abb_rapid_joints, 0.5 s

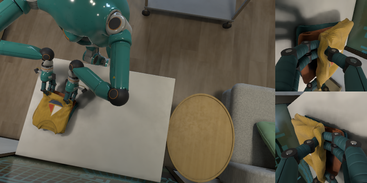R joints 113 49 -102 135 -150 85 122, 481 -60 73, 73 9 -67, -67 0 -74, 2, tips 0 -10 146, 12 9 145, -12 9 147. L joints 107 52 -96 136 -151 87 117, 481 72 74, 73 -8 -68, 68 1 73, 2, tips 0 11 145, 12 -9 145, -12 -8 146. Torso joints 405. Base. Camera 491 511 1179, -19 -9 -98, -39 92 -1
T_ROB_R: MoveAbsJ [113.1,49.3,-102.2,135.0,-150.3,84.6,121.6], vmax, fine, tool0;
T_ROB_R: g_MoveTo 1.9;
T_ROB_R: Set_thumb [0.0,-10.1,145.6];
T_ROB_R: Set_index [11.5,9.0,145.2];
T_ROB_R: Set_middle [-11.5,8.8,146.5];
T_ROB_L: MoveAbsJ [107.0,52.1,-96.1,136.2,-151.3,87.3,116.8], vmax, fine, tool0;
T_ROB_L: g_MoveTo 1.9;
T_ROB_L: Set_thumb [0.0,10.6,145.4];
T_ROB_L: Set_index [11.5,-8.8,145.2];
T_ROB_L: Set_middle [-11.5,-8.0,145.9];
Set_torso [405.0];
Set_base [0.0,0.0,0.0];

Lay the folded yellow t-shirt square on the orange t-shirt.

T_ROB_R: MoveAbsJ [112.7,48.5,-103.2,136.0,-150.3,84.6,123.6], vmax, fine, tool0;
T_ROB_R: g_MoveTo 0.0;
T_ROB_R: Set_thumb [0.0,21.5,125.2];
T_ROB_R: Set_index [11.5,-13.9,133.7];
T_ROB_R: Set_middle [-11.5,-17.0,132.8];
T_ROB_L: MoveAbsJ [105.9,51.4,-96.2,137.0,-150.6,87.9,117.4], vmax, fine, tool0;
T_ROB_L: g_MoveTo 0.0;
T_ROB_L: Set_thumb [0.0,-20.1,126.0];
T_ROB_L: Set_index [11.5,13.6,133.5];
T_ROB_L: Set_middle [-11.5,15.7,133.5];
Set_base [-0.2,0.2,0.0];
